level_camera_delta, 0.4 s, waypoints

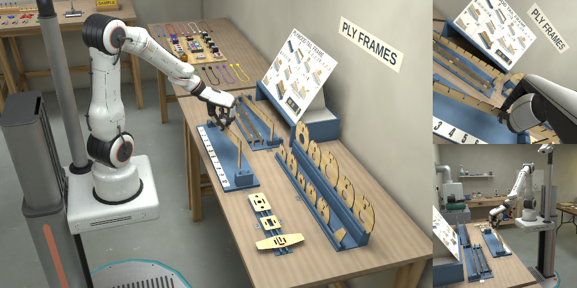R 30 901 1452, 14 99 -9, 98 -12 18, 0, tips 21 56 176, 23 76 178, 9 64 89, -14 61 80, -31 59 72. Base. Camera 1051, 0 56 83, 100 0 0

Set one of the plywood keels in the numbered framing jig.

R500505500500500497500t501514495i502486495m500500500r500500500l501500500 B500500500
